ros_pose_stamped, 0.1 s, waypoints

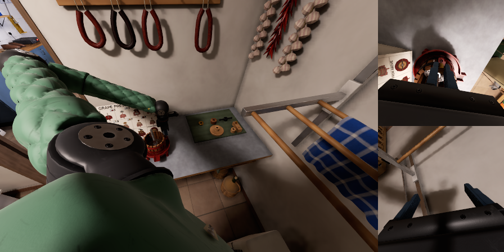R 335 -595 1638, 59 -32 -74, 67 71 23, 110. L 389 572 972, 0 1 -100, -51 -86 -1, 15. Base. Head 46 46. Camera 108 60 1618, 49 50 -72, 72 -70 0
right_pose: {position: {x: 0.3347, y: -0.5951, z: 1.6380}, orientation: {x: 0.382, y: 0.852, z: -0.028, w: 0.357}}
right_gripper: {position: 0.1100}
left_pose: {position: {x: 0.3893, y: 0.5725, z: 0.9720}, orientation: {x: -0.965, y: 0.263, z: 0.000, w: 0.003}}
left_gripper: {position: 0.0145}
base: {forward: 0.0000, left: 0.0000, turn_left: 0.000}
head: {pan: 0.798, tilt: 0.800}

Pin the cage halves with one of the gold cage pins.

right_pose: {position: {x: 0.3341, y: -0.5953, z: 1.6381}, orientation: {x: 0.384, y: 0.852, z: -0.024, w: 0.355}}
left_pose: {position: {x: 0.3895, y: 0.5716, z: 0.9641}, orientation: {x: -0.966, y: 0.260, z: 0.001, w: 0.000}}
left_gripper: {position: 0.0000}
base: {forward: 0.0001, left: 0.0000, turn_left: -0.001}
head: {pan: 0.784, tilt: 0.799}
